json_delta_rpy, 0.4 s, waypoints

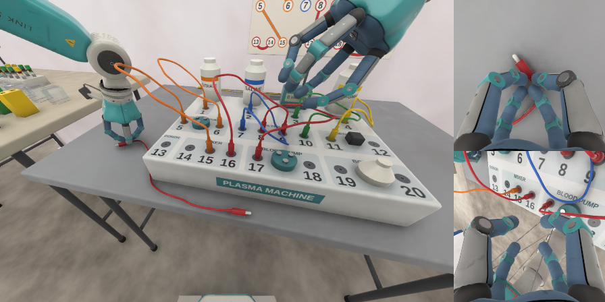R 389 -104 974, 0 60 -80, -72 -55 -42, 39, tips 0 -26 123, 27 0 124, 0 26 123, -27 0 123. L 520 290 787, 4 26 -96, 84 52 18, 12, tips 0 13 121, 12 0 121, 0 -13 122, -7 0 120. Base. Head 0 41. Camera 161 0 1049, 75 0 -66, 0 -100 0

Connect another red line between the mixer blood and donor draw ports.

{"right": {"position": {"x": -0.2, "y": 0.0, "z": 0.1}, "thumb": {"thumb_x": 0.0, "thumb_y": -0.1, "thumb_z": 0.0}, "index": {"index_x": 0.1, "index_y": 0.0, "index_z": 0.0}, "middle": {"middle_x": 0.0, "middle_y": 0.1, "middle_z": 0.0}, "ring": {"ring_x": -0.1, "ring_y": 0.0, "ring_z": -0.1}}, "left": {"position": {"x": 4.4, "y": 0.5, "z": -10.6}, "rotation": {"roll": 0.0, "pitch": -0.2, "yaw": -0.1}, "grip": 0.07, "thumb": {"thumb_x": 0.0, "thumb_y": -0.8, "thumb_z": 1.6}, "index": {"index_x": -1.5, "index_y": 0.0, "index_z": 1.5}, "middle": {"middle_x": 0.0, "middle_y": 3.1, "middle_z": 0.9}, "ring": {"ring_x": -0.9, "ring_y": 0.0, "ring_z": 3.1}}, "base": {"forward": -0.2, "left": 0.0, "turn_left": 0.0}}
